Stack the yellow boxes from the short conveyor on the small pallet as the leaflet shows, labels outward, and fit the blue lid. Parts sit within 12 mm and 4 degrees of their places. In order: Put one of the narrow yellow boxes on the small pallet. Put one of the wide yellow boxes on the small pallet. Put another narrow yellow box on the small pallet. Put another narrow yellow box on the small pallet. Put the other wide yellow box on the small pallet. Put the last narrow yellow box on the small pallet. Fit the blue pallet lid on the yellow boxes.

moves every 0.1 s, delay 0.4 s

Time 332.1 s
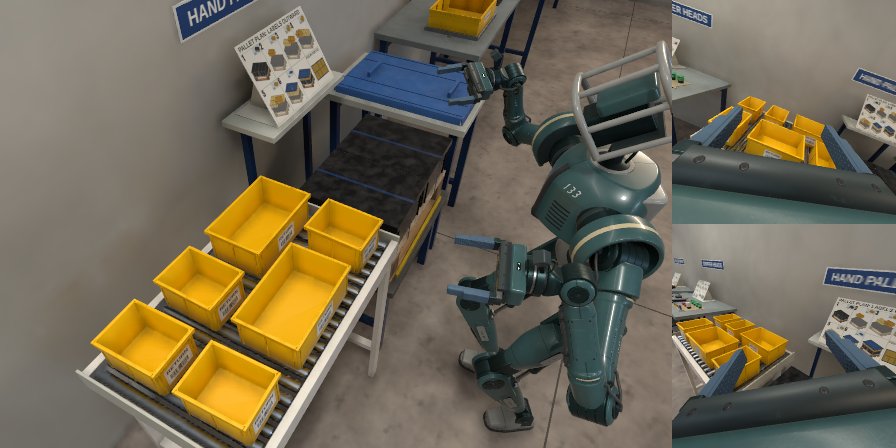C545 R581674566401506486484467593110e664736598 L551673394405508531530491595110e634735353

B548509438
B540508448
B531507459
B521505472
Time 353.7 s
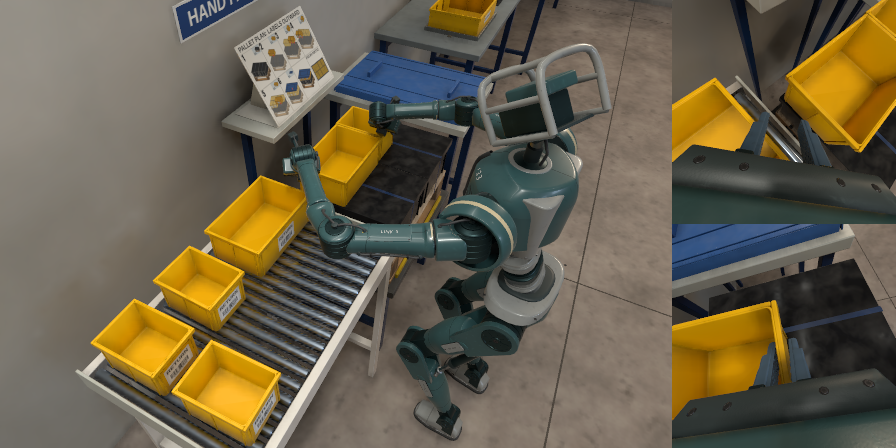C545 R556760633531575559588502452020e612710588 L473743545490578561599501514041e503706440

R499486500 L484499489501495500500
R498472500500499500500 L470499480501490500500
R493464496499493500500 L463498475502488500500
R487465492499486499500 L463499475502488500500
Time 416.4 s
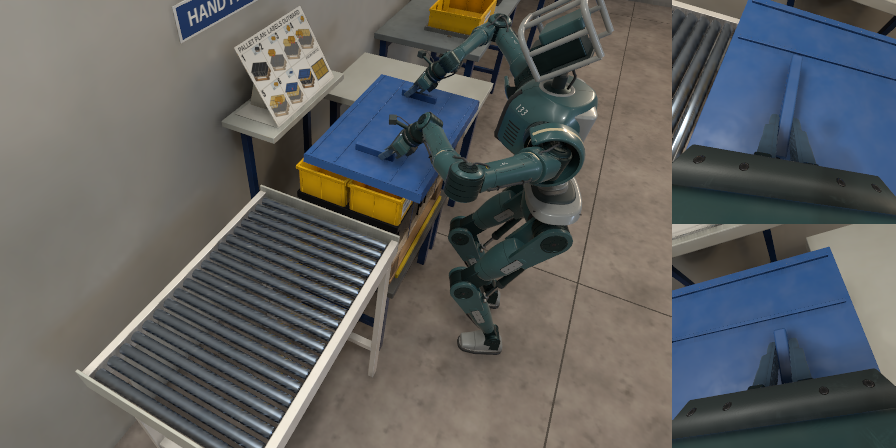C545 R572733659443575532549499587016e657683694 L541737563443576532548499588016e581688471

R467515504 L469511503
R477516502499499501500 L479511501499499501500
R490516501 L491512500
R497516500 L498513500
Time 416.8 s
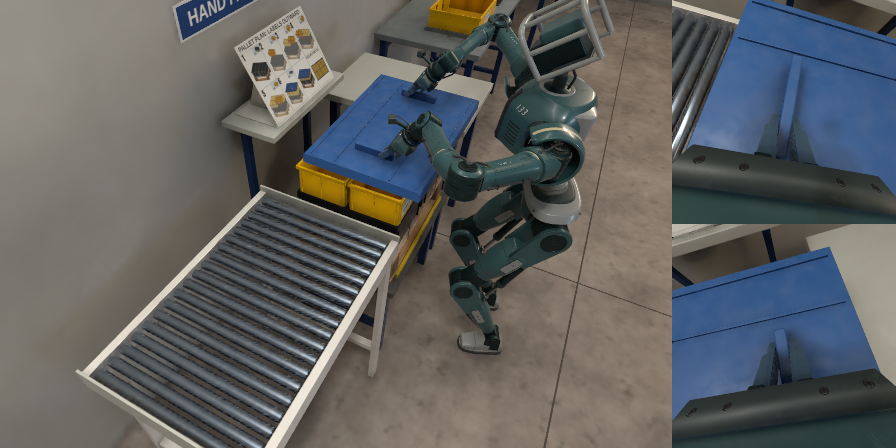C545 R570734660443576532548499588016e655683693 L539738563443576531548499588016e581688472

R501515500e497502499 L500514500
R501512500 L501512500e499504502
R501509499 L501508499e500502500
R501506499 L501505499e500501500
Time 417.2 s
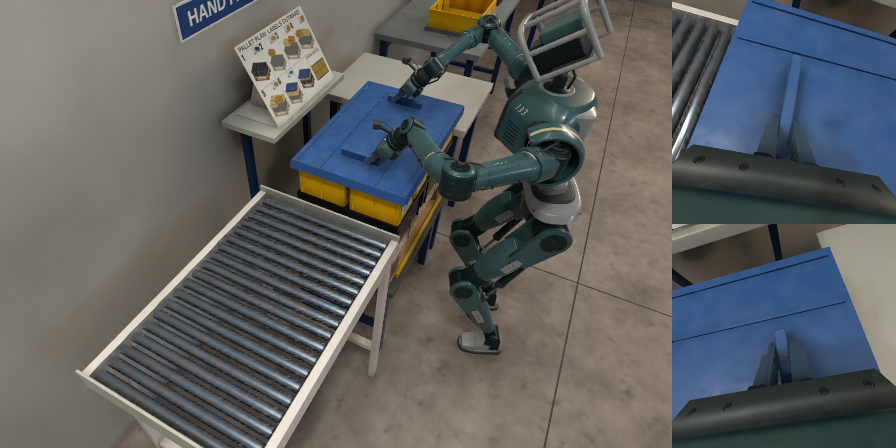C545 R559742661443576530547501588016e647684691 L529744564443577530547500588016e579692475

R502502500
L500501500
hold
hold
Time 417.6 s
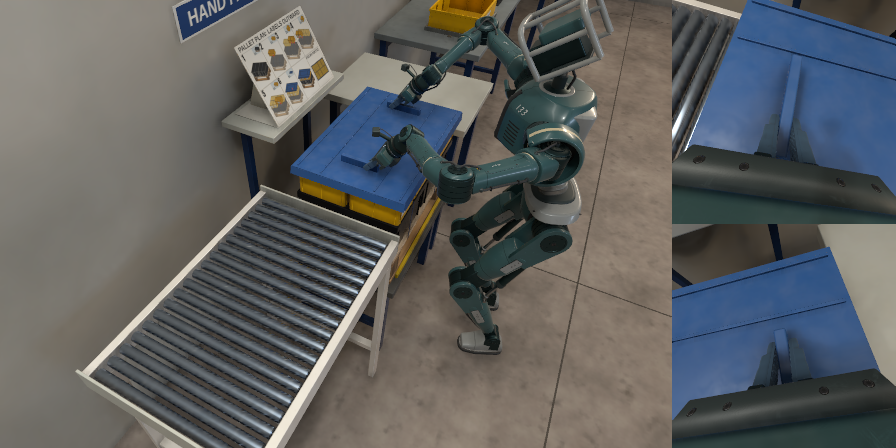C545 R559748661443576530547501588016e646686691 L529750564443577530547500588016e578694476

R501503500500500500539 L500502500500499500539
hold
hold
hold
hold
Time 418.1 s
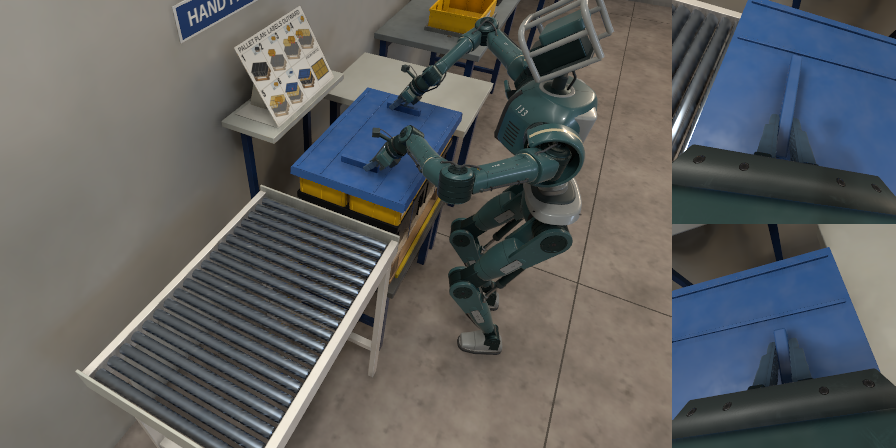C545 R559748661442576530547501588016e646686691 L529751564443576530547500588016e578694476

hold
hold
hold
R499496501 L499496500
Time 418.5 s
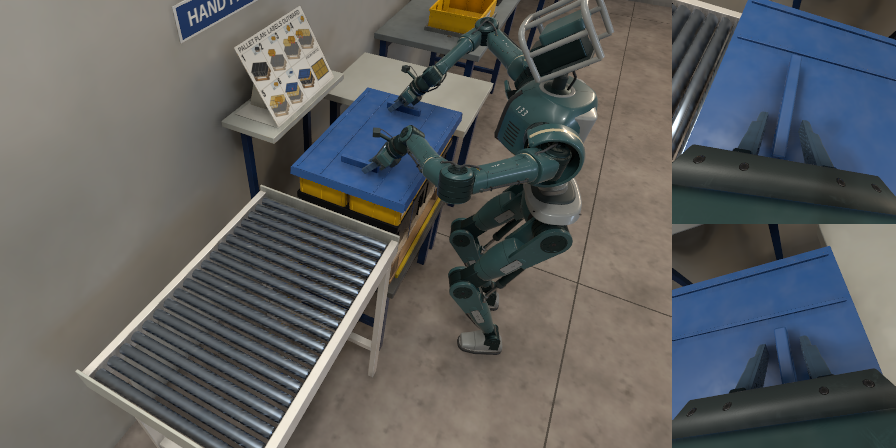C545 R559749661442576530547501588049e646686691 L529751564443576530546500589049e578694476

R499486501 L499486500
R501472500 L502472499
R505462498e509487501 L506463496
R513460497e515487503 L514462489
R525463495e522493505 L524468480
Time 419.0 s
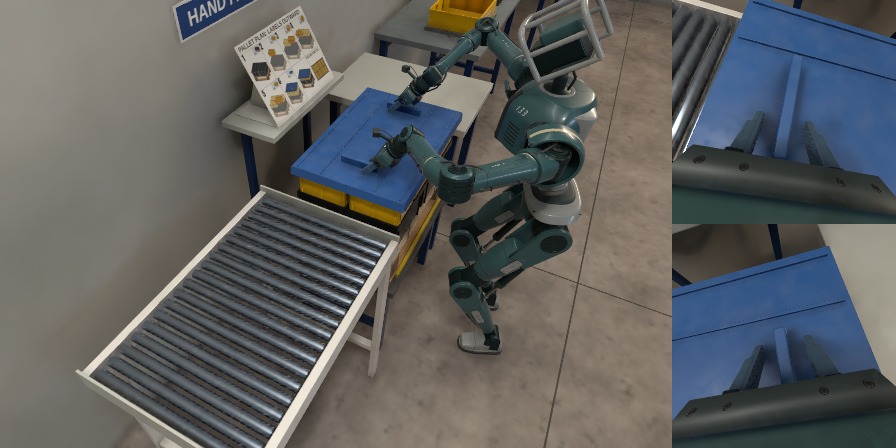C545 R559748661443576530547501588055e646686691 L529750564443577529546501589055e578694476

R534467493e527497506 L532475474
R537468493 L535478472
R535472493 L536479472
R529478494 L536479472
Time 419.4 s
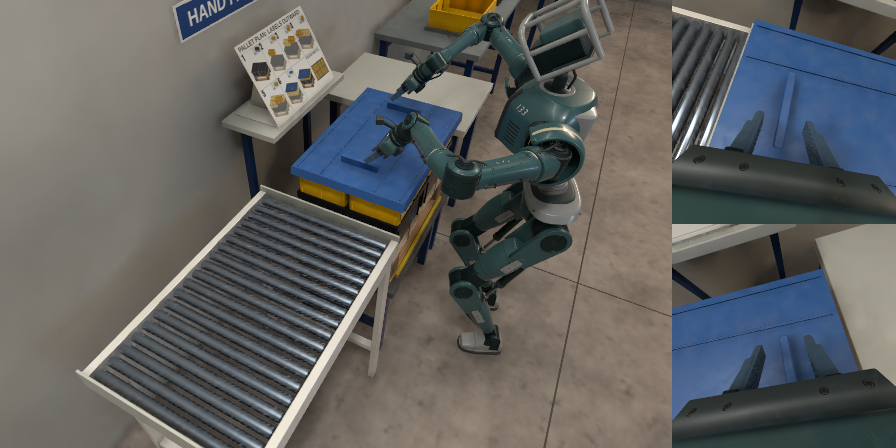C545 R562734660442576530547501588055e650681692 L532736562443576529546500589055e581687472

R520486497 L533481474
R509494499 L527485478e523495477
L517491486
L507496494
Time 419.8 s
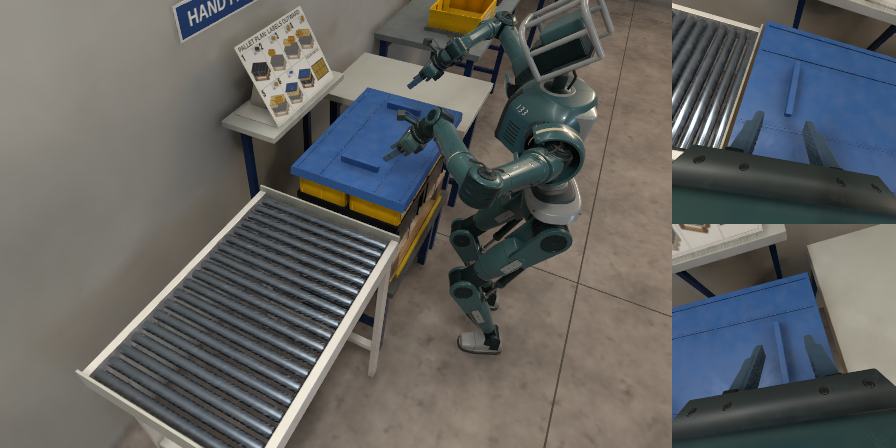C545 R577720657442576530547501588055e662681694 L546726550442576530546500589055e590684459

hold
hold
hold
hold
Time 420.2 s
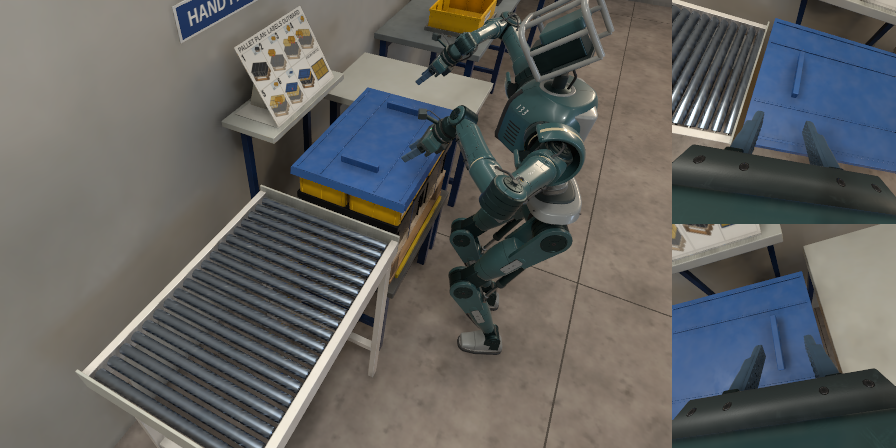C545 R583717657442576530547501588055e665682695 L558719540442576530546500589055e599682449

hold
hold
hold
hold
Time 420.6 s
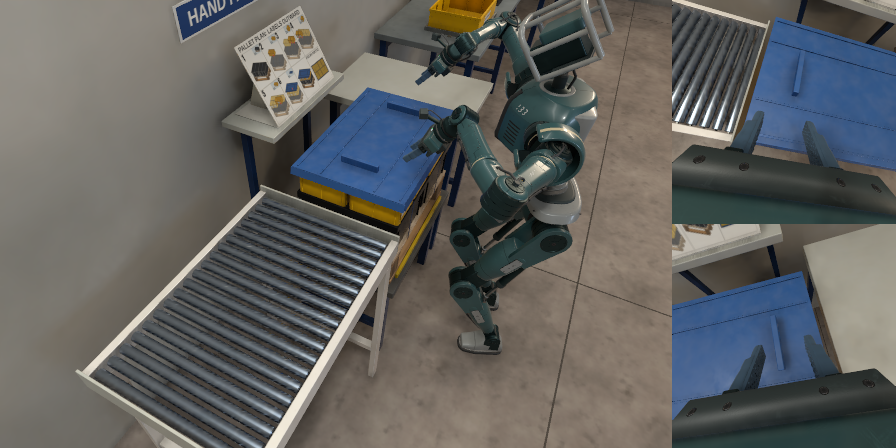C545 R582717657443576531547500588055e665682695 L558719540443576529546500589055e599682449

hold
hold
hold
hold
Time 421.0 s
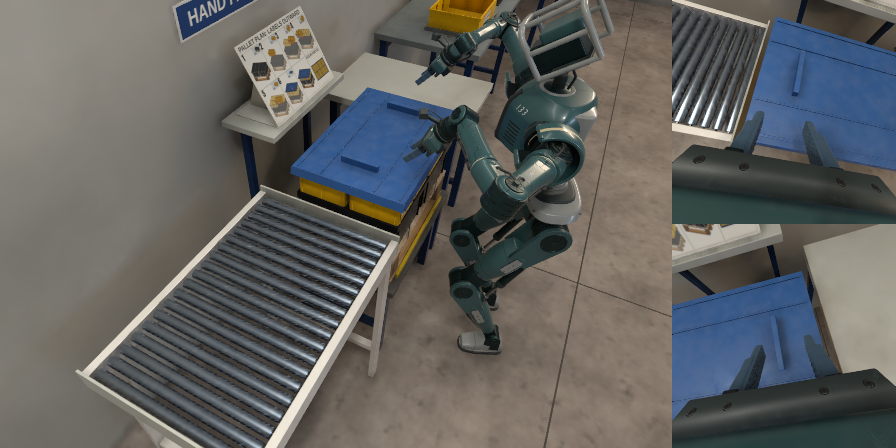C545 R582717657443576531547500588055e665682695 L558719540443577529546500589055e599682449

hold
hold
hold
hold
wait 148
done
